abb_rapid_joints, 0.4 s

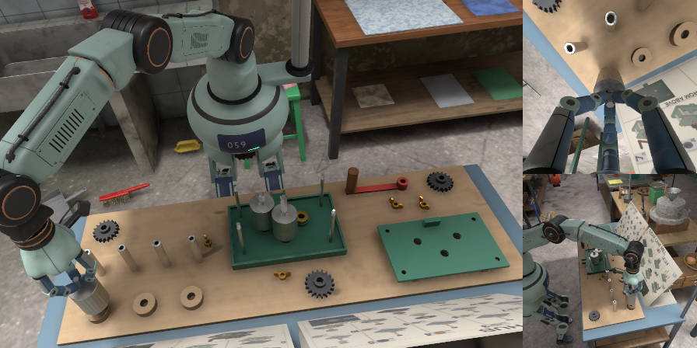R joints 30 51 47 4 75 -61, 570 -336 152, 1 -1 -100, 87 49 0, 7, tips 0 -12 146, 10 6 146, -10 5 146. Torso joints 277. Base. Camera 954 20 795, -68 2 -74, 11 99 -8
MoveAbsJ [30.3,50.5,47.1,3.9,75.2,-60.6], vmax, fine, tool0;
g_MoveTo 7.0;
Set_thumb [0.0,-11.5,145.9];
Set_index [10.4,5.8,146.1];
Set_middle [-9.7,5.5,146.4];
Set_torso [277.1];
Set_base [0.0,0.0,0.0];

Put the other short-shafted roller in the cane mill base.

MoveAbsJ [25.8,36.7,65.7,3.6,70.4,-58.0], vmax, fine, tool0;
g_MoveTo 18.7;
Set_thumb [0.0,10.0,132.3];
Set_index [-17.6,-10.2,124.0];
Set_middle [17.9,-11.0,123.9];
Set_base [-0.1,0.0,0.0];
